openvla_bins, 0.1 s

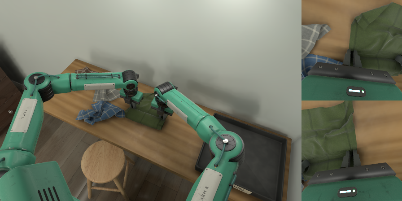R 61 84 1074, 0 60 80, 90 35 -26, 11. L -96 30 1113, 1 60 80, 90 35 -27, 9. Base. Camera 927, 0 -60 -80

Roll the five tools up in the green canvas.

128 128 128 128 127 129 18 128 128 128 128 128 128 21 128 128 128
